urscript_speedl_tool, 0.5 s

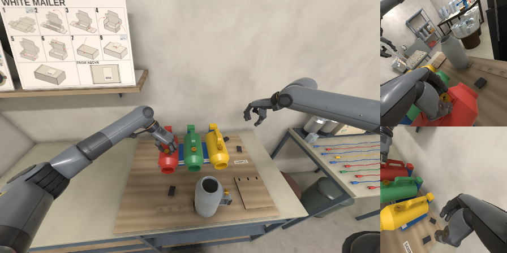R 297 387 484, -1 100 0, -50 0 87, 32, tips 17 23 124, 26 71 124, 6 71 125, -13 40 67. L -119 529 413, 0 100 0, -96 0 28, 25, tips 19 -25 123, 25 -67 125, 6 -67 124, -14 -43 56. Base. Head -5 41. Camera 723, 0 66 75, 100 0 0

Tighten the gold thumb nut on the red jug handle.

speedl(in_tool([0.001, 0.002, 0.001, 0.00, 0.00, 0.00]), a=5) # right
rq_move(171) # right
set_thumb([0.000, 0.000, 0.000]) # right
set_index([0.000, 0.000, 0.000]) # right
set_middle([0.000, 0.000, 0.000]) # right
set_ring([0.000, 0.000, 0.000]) # right
speedl(in_tool([0.003, 0.001, 0.000, -0.02, 0.00, -1.23]), a=5) # left
rq_move(184) # left
set_thumb([-0.001, 0.001, 0.001]) # left
set_index([0.000, 0.000, 0.000]) # left
set_middle([0.000, 0.000, 0.000]) # left
set_ring([0.000, 0.001, 0.007]) # left
set_base([0.000, 0.000, 0.000])
set_head([0.00, 0.00])
